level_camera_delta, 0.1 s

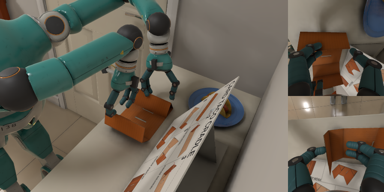R -47 599 582, -11 98 -17, 50 21 84, 45, tips 0 -32 129, 12 31 131, -12 31 131. L 86 618 689, 9 95 -28, 86 -22 -46, 72, tips 0 45 146, 12 -44 146, -12 -44 147. Base. Camera 686, 3 68 74, 100 -5 0

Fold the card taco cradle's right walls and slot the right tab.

R495514491503500499499t500501499i500500500m500500500 L500505499500500499503t500500500i500492501m500501500
